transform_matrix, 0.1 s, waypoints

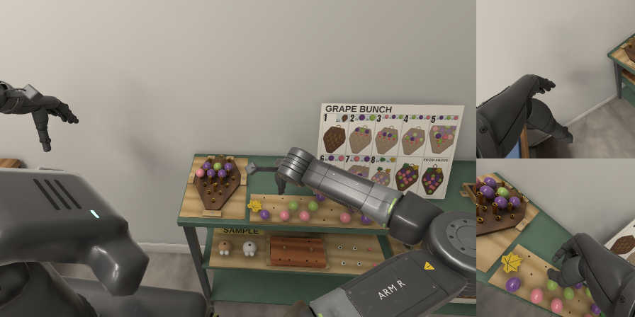R 494 -260 97, 0 -1 -100, 100 6 0, 6, tips 15 32 124, 15 62 125, 6 44 74, -10 40 65, -21 39 59. L 466 333 289, 0 0 -100, -100 0 0, 96, tips 15 12 123, 21 -106 124, 4 -106 125, -13 -107 122, -28 -104 102. Base. Camera -26 -205 714, 71 10 -70, 11 -99 -2
right matrix: -0.062 0.998 -0.001 0.494 0.998 0.062 -0.007 -0.260 -0.007 -0.001 -1.000 0.097; gripper: 0.006; thumb: 0.015 0.032 0.124; index: 0.015 0.062 0.125; middle: 0.006 0.044 0.074; ring: -0.010 0.040 0.065; little: -0.021 0.039 0.059
left matrix: -0.001 -1.000 -0.001 0.466 -1.000 0.001 -0.004 0.333 0.004 0.001 -1.000 0.289; gripper: 0.096; thumb: 0.015 0.012 0.123; index: 0.021 -0.106 0.124; middle: 0.004 -0.106 0.125; ring: -0.013 -0.107 0.122; little: -0.028 -0.104 0.102
base: 0.000 0.000 0.000

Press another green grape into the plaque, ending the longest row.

right matrix: -0.062 0.998 -0.013 0.493 0.998 0.062 -0.004 -0.262 -0.003 -0.013 -1.000 0.097; gripper: 0.003; thumb: 0.015 0.035 0.123; index: 0.015 0.058 0.124; middle: 0.006 0.044 0.073; ring: -0.011 0.040 0.065; little: -0.020 0.039 0.059
left matrix: -0.002 -1.000 0.001 0.466 -1.000 0.002 -0.003 0.332 0.003 -0.001 -1.000 0.290
